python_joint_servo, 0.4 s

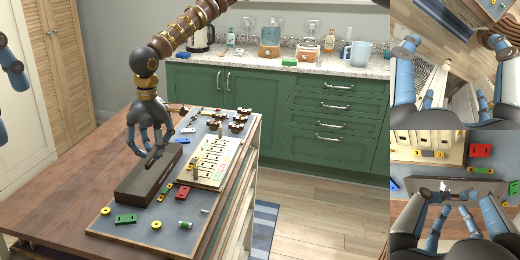R joints 21 81 -115 89 81 -66 14, 661 -16 113, 0 0 -100, 52 85 0, 36, tips 0 -28 179, 28 0 179, 0 28 179, -28 0 179. L joints -19 101 81 112 -104 -94 -5, 522 554 509, 0 0 -100, 0 -100 0, 195, tips 0 110 179, 110 0 179, 0 -110 179, -110 0 179. Torso joints 565. Base. Camera 91 719 664, 44 -77 -46, -87 -48 -2
right.servo_j([0.358, 1.413, -2.000, 1.551, 1.405, -1.144, 0.242])
right.gripper.move(0.036)
right.move_thumb(0.000, -0.028, 0.179)
right.move_index(0.028, 0.000, 0.179)
right.move_middle(0.000, 0.028, 0.179)
right.move_ring(-0.028, 0.000, 0.179)
left.servo_j([-0.326, 1.771, 1.418, 1.955, -1.811, -1.634, -0.081])
left.gripper.move(0.195)
left.move_thumb(0.000, 0.110, 0.179)
left.move_index(0.110, 0.000, 0.179)
left.move_middle(0.000, -0.110, 0.179)
left.move_ring(-0.110, 0.000, 0.179)
torso.move(0.565)
base.move(0.000, 0.000, 0.000)

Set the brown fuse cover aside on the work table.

right.servo_j([0.348, 1.406, -1.995, 1.536, 1.403, -1.149, 0.280])
right.gripper.move(0.035)
left.servo_j([-0.326, 1.772, 1.417, 1.954, -1.812, -1.635, -0.081])
